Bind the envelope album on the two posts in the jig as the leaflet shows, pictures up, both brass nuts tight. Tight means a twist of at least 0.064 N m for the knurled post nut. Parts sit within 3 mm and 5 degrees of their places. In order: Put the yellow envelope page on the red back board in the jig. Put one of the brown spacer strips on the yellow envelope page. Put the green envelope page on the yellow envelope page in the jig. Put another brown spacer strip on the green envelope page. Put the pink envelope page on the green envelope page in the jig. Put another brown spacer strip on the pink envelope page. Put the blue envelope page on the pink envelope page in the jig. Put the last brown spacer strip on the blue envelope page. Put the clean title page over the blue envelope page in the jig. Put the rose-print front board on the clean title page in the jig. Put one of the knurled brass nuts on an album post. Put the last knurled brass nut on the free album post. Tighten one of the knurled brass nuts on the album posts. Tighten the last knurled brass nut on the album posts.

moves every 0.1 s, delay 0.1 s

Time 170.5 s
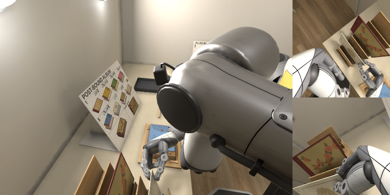C531 R507619335490538408408531523003t517539635i526558636m507558635r489543571e550589460 L523571322510565576508424564010t515469634i517431635m507453580r489457571e575527234

Rt501506500m500499500
Rt500504499i499498499m499498499
R501498501t501508497i498495498m499495497r500500497
R499492501t501511495i498493497m499493496
R497486501t501511496i499494498r500500497
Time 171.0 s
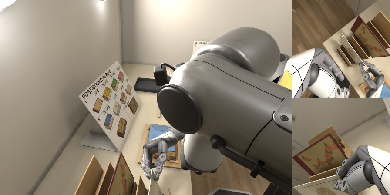C531 R507619335490538408408531522000t517541635i525556636m507556636r489543571e550588461 L523571322510565576508424564010t515469634i517431635m507453580r489457571e575527234

R497484501t501512496i499493498r500500497
R497485502t501512496m500495498r500500497
R499490502t501512496r500500497
Rt501512496r500501497
Rt501512496r500501497
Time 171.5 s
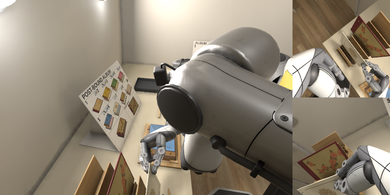C531 R505612336490538408408531522000t517541634i526555636m507555635r489544565e549583461 L523571322510565576508424564010t515469634i517431635m507453580r489457571e575527234

Rt501512496r500501497
R501499502t501512496
R502499511t501512496r500501498
R504499522t501512496
R507499535t500512496r500502499
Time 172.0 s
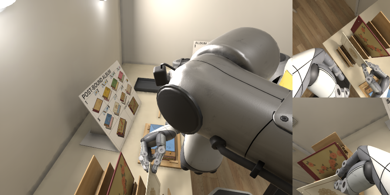C531 R506612337490538408408531523000t517541634i526555636m507555635r489545561e549583463 L523571322510565576508424564010t515469634i517431635m507453580r489457571e575527234

R508499546t500512496e520492541
R508500551t500512496e524489544
R508500552t500512496e527487543
R509500551t500512496e530485543
R509499551t500512496e532482540
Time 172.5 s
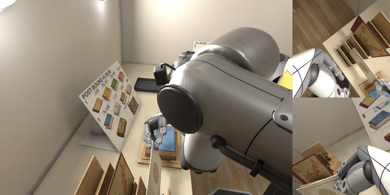C531 R508613359490538408408531523000t517541634i526555636m507555635r489547560e561579484 L523571322510565576508424564010t515469634i517431635m507453580r489457571e575527234

R508499552499499499500t500512496e534479537
R506500550499499497500t500512496e532474532
R500503543498499492500t500512496e521464521
R494505535497499486500t500512496e509455508 Le497500502
R489504527497500485500t500512496e501465499
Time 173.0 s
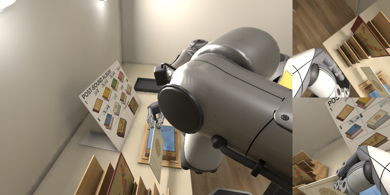C531 R512613388493537407410537522000t517541634i526555636m507555635r489547560e577566503 L523571322510565576508424564010t515469634i517431635m507453580r489457571e575527234

R485503521497501486500t500512496e502493501
R484504518497501485500t500512496e503517503
R486505518497500483500t500512496e501528503
R487505517496500483500t500512496e500526500
R488505517495500483500t500512496
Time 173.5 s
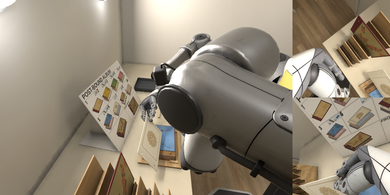C531 R504616400503534406425563520000t517541634i526555636m507555635r489547560e579563504 L523571322510565576508424564010t515469634i517431635m507453580r489457571e575527234

R490505517495500483500t500512496
R493506516496500483500t500512496
R496505516497500483500t500512496
R500505515497501483500t500512496
R505505514497501483500t500512496m499496498
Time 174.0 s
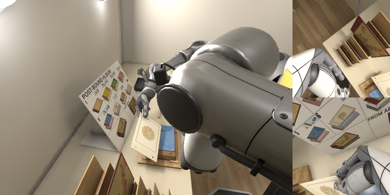C531 R499619409513524404450585515000t517541634i526554636m507555635r489547560e578571503 L523571322510565576508424564010t515469634i517431635m507453580r489457571e575527234

R509506514496500483500t500512496i498494497
R514506514496500483500t500512496
R519505513497500483500t500512496
R523505512497500483500t500512496
R524506512496499483500t500512496e504502503
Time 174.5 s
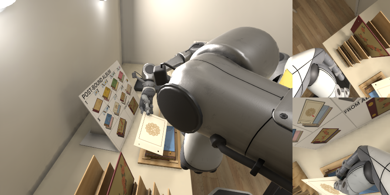C531 R505622416517513402481598509000t517541634i526554635m506555635r489547560e579573503 L523571322510565576508424564010t515469634i517431635m507453580r489457571e575527234

R523506511497499485500t500512496
R519504509497500487500t500513496
R513503506498500491500t500513496
Rt500513496
Rt500513496
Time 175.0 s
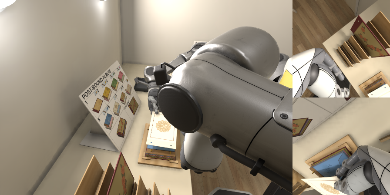C531 R515625422519503402507600504000t517541635i526554635m506555635r489547560e582574506 L523571322510565576508424564010t515469634i517431635m507453580r489457571e575527234

R501499499500499500500t499513496
Rt499513496
Rt499513496
R500503500500499500500t499513496
R498508500t499513495
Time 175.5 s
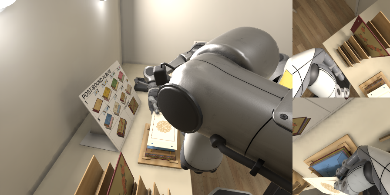C531 R516625422520503402507600504000t517541635i526554635m506555635r489547560e582574505 L523571322510565576508424564010t515469634i517431635m507453580r489457571e575527234

R497511500500498499500t499513495
R497512500t499513496
R498508499500499499500t499513496
Rt499513496
Rt499513495
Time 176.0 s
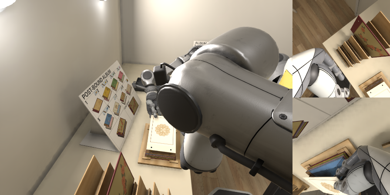C531 R514630422523502403509600504000t517541635i526554635m506555635r489547560e579577503 L523571322510565576508424564010t515469634i517431635m507453580r489457571e575527234

R502499500t499513495
Rt499513496m500496499
Rt499513496
Rt499513496
R501502501t499513495
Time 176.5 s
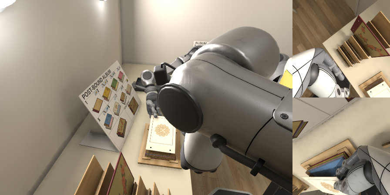C531 R514630422523502403509599505000t517541635i526554635m507555635r489547560e579577503 L523571322510565576508424564010t515469634i517431635m507453580r489457571e575527234

R501503501t499513495
R501503500t498513495
R500503500t498513496
R499502500t498513496i498495498
Rt498513496m500496498
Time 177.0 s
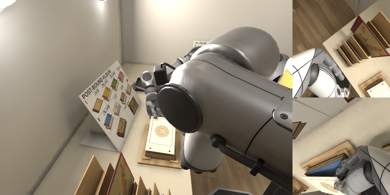C531 R514632422523502403509599505000t517541634i526554635m507555636r489547560e578579502 L523571322510565576508424564010t515469634i517431635m507453580r489457571e575527234

R501500500t498513495
R503500500t498513495
R504501500t498513495
Rt498513496
R501501500t498513496
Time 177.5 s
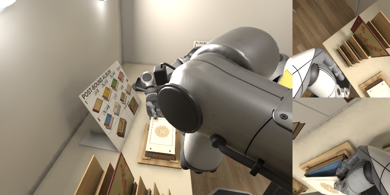C531 R514633422523502403509599505000t517541634i525555635m507555635r489547560e579579502 L523571322510565576508424564010t515469634i517431635m507453580r489457571e575527234

R499502500t498513496
R500503500t498513495
R501503500t498513495
R501503500t498513495
R501502500t498513496
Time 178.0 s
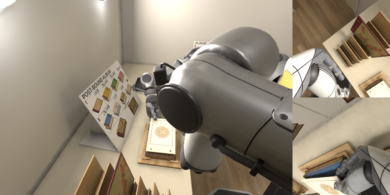C531 R514634422523502403509599505000t517541634i525555635m507555635r489547560e578580502 L523571322510565576508424564010t515469634i517431635m507453580r489457571e575527234

Rt498513496
R501500500t498513496 L501499500
Rt498513495
Rt497513495
R501498500t497513495
R501494500t497513496
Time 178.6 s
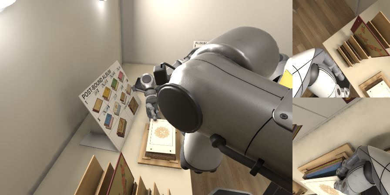C531 R514635422523502403509599505000t517541634i525555635m507555635r489547560e578581502 L523571322510565576508424564010t515469634i517431635m507453580r489457571e575527234

R501490500t497513496
R502488500t497513496
R501490500t497513496
R501494500t497513496
Rt497513496
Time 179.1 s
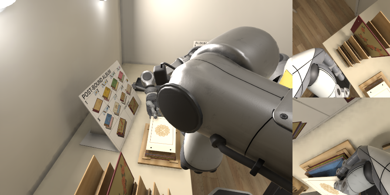C531 R514631422523503403509599505000t517541635i525555635m507555635r489547560e579578503 L523571322510565576508424564010t515469634i517431635m507453580r489457571e575527234

Rt497513495
Rt497513495i499495498
R501499500t497513495
R500497500500499502500t497513496
R500496500501498503500t497513496
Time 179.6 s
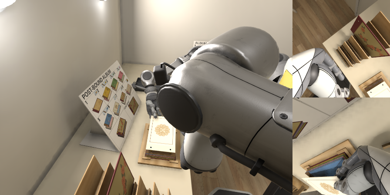C531 R514631422523503403509599505000t517541634i526555635m507555635r489547560e579578503 L523571322510565576508424564010t515469634i517431635m507453580r489457571e575527234

Rt497513496m499495498
Rt497513496
Rt497513495
Rt497513495
R501500500t497513495
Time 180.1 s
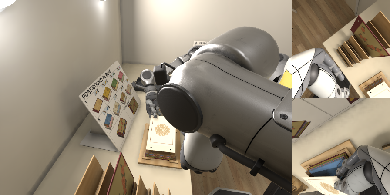C531 R514630422524504403506600506000t517541635i526555635m507555636r489547560e578577502 L523571322510565576508424564010t515469634i517431635m507453580r489457571e575527234

R502502500t496513495
R502504500t496513496
R502504500t496513496
R501503500t496513496
R500501501t496513495
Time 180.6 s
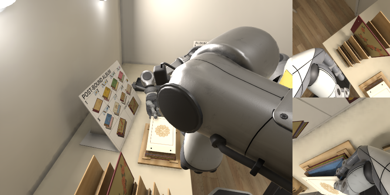C531 R514632422524504403506600506000t517541635i526555635m507555636r489547560e579578502 L523571322510565576508424564010t515469634i517431635m507453580r489457571e575527234

R500500501t496513495
R501500500t496513495
R503501499t496513496
Rt496513496i499496499
R503500500t496513496
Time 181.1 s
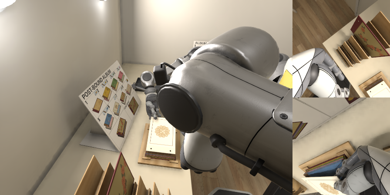C531 R514633422524504403506600506000t517541634i526555635m507555636r489547560e579579502 L523571322510565576508424564010t515469634i517431635m507453580r489457571e575527234

R501501500t496513495
R500502500t496513495i498495498m500495497
R500503500t496513495
R501503501t496513495
R501503500t496513495e498500498
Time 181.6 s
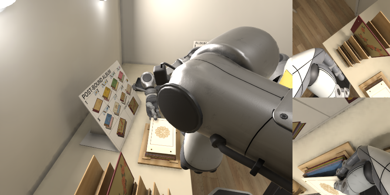C531 R514634422524504403506600506000t517541634i525555636m507555635r489547560e578580502 L523571322510565576508424564010t515469634i517431635m507453580r489457571e575527234

R501502500t496513495m499496498
Rt496513495
Rt496513496
Rt496513496
Rt496513496
R501499500501500500500t496513496
R501499500505500500500t496513496
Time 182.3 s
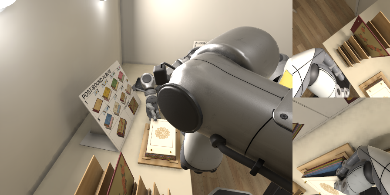C531 R514635422524504403506600506000t517541634i525555635m506555635r489547560e578580502 L523571322510565576508424564010t515469634i517431635m507453580r489457571e575527234

R501499499508500499500t496513496
R501498499509500499500t496513496m500495498
R501498499510500499500t496512495
R501499499510500499500t496512495
R501498499510500499500t496512495
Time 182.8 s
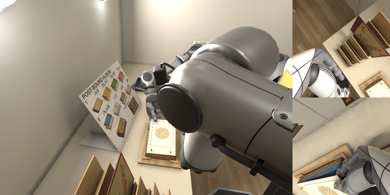C531 R514635422524517404508598519000t517541635i525555635m507555636r489547560e576574501 L523571322510565576508424564010t515469634i517431635m507453580r489457571e575527234

R501498499510499498500t496512496
R501498499511499498500t496512496i500496499
R501498498511500499500t496512496m499494497
R501498498510500499500t497508498i500498499m499496498
R501498497510500499500t499502499i499499499m500499499
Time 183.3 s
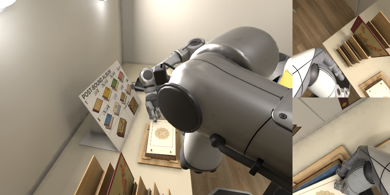C531 R514636422525534409510592538000t517541634i526555636m507556636r489547560e572566498 L523571322510565576508424564010t515469634i517431635m507453580r489457571e575527234

R501498496511500498500t500499500i499500500m501500500
R500497494512500498500i499501500
R500497494512500498500t500499500m500500499e485484484
R500497495512500498500t500499500i500502500m499500499e485484483
R501498496511499499500t499497500i500504500m499503499e487486484
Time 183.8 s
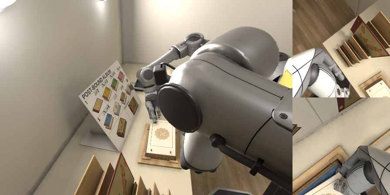C531 R514636420526552418513582556002t517539634i525556635m508558636r489547560e567558493 L523571322510565576508424564010t515469634i517431635m507453580r489457571e575527234

R501498501510499499500t499493499i500510500m499509499r500498504
R502498505507500499500t498488499i500512500m499514499r500497507
R503501509t499492500m500509500r500497507
R503501512t500498500m500503500r500499506
R503498513r500500504
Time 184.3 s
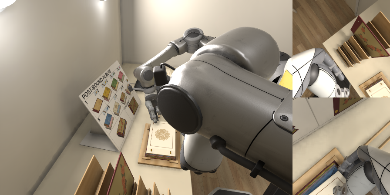C531 R514636422527562427514573567025t515529634i525568635m506571635r489544567e563553489 L523571322510565576508424564010t515469634i517431635m507453580r489457571e575527234

R502491511500500501500t501504500i500497500m500498500r500500503
R501475508500499503500i500499500
R499463502499498506500t500504499i500498499m500498499
R495467489498497512500t500500501i500499500m500498500
R492475477498496516500t500500501i501500500m500500501
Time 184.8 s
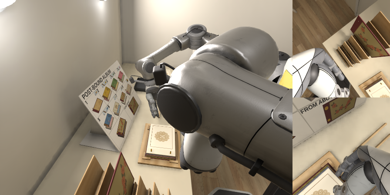C531 R514627426525563427510574567020t516533634i525567635m507569635r489543571e568548493 L523571322510565576508424564010t515469634i517431635m507453580r489457571e575527234

R491479472498496517500t500502500i500499500m500499500
R491481472497496518500t500502500i500499500m500498500
R491482472497496518500t500503499m500498499e500488496
R491481473497496518500t500499500i500501500m500500501
R491482472497496518500t500500501i500501500m500500501
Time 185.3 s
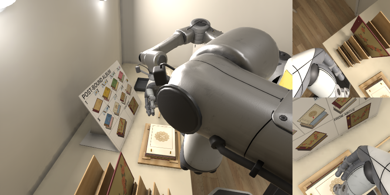C531 R508615412510566425480575563016t516534634i525566635m507567635r489543571e569540492 L523571322510565576508424564010t515469634i517431635m507453580r489457571e575527234

R490484471497496518500t500500501i501500500m500499500
R490486471497496518500t500501500i500499500m500499499
R490488471497496518500
R489490471497496519500
R489491471497496519500
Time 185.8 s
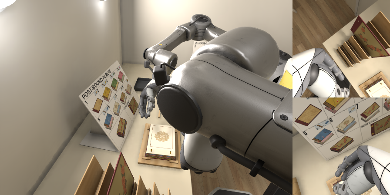C531 R502608397496563422453568557015t516535635i526566635m507566635r489543571e567536488 L523571322510565576508424564010t515469634i517431635m507453580r489457571e575527234

R490492471497496518500e488493482
R490493470497497518500e486495479
R489494469498497518500
R488496468498496518500
R488497466497496518500
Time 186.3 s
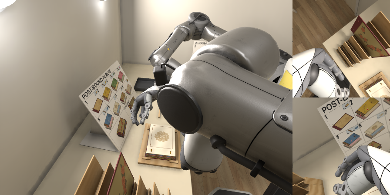C531 R494603378481553418426548548015t516535634i525566635m507566635r489543571e561533478 L523571322510565576508424564010t515469634i517431635m507453580r489457571e575527234

R488500462497497517500
R490505457498499512500e476527469
R492508456499500507500e477523464
R495508464e483518470
R498507477e489512478
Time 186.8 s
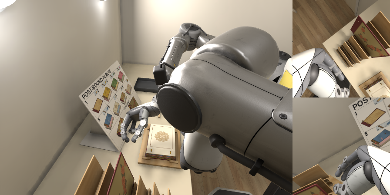C531 R488604356475545414414529541015t516535634i525566635m507566635r489543571e550544464 L523571322510565576508424564010t515469634i517431635m507453580r489457571e575527234

R499504491e494507487
Re498503496
hold
hold
hold
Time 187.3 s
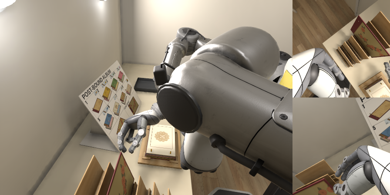C531 R487606350474545414414529542015t516535634i525566635m507566635r489543571e547547458 L523571322510565576508424564010t515469634i517431635m507453580r489457571e575527234

Re499517504
Re500533511
Re500536509
Re500533507
hold
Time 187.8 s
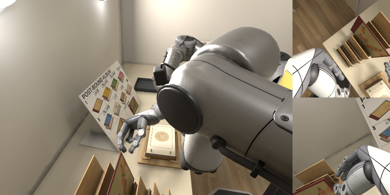C531 R487606350474545415414529542015t516535634i525566635m507566635r489543571e547557462 L523571322510565576508424564010t515469634i517431635m507453580r489457571e575527234

R502499500499500501500
hold
hold
hold
R500499494
